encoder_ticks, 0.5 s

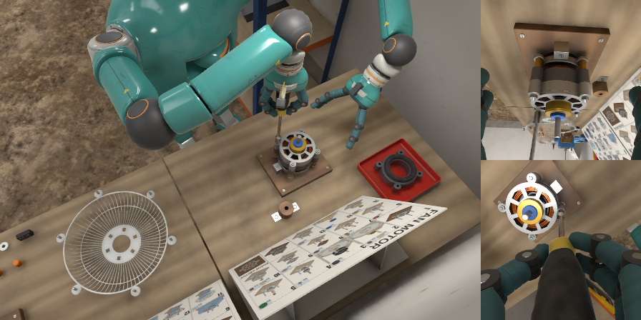R joints 129 47 -65 96 110 -103 -137, 451 -24 246, 0 1 -100, -78 -62 0, 15, tips 0 -16 145, 12 15 145, -12 16 146. L joints 119 70 -90 92 -45 65 23, 527 108 134, -13 -56 -82, 97 -24 1, 126, tips 0 75 146, 12 -74 147, -12 -74 147. Torso joints 387. Base. Camera 762 -419 930, -36 30 -88, 68 73 -3
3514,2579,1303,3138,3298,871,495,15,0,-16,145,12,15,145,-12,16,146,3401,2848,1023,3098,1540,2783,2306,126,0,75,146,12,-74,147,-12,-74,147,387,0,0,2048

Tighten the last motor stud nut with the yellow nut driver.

3512,2580,1303,3141,3296,873,496,0,0,6,134,12,-3,137,-12,-2,138,3401,2848,1023,3098,1540,2783,2306,126,0,76,146,12,-73,146,-12,-73,147,387,0,0,2048
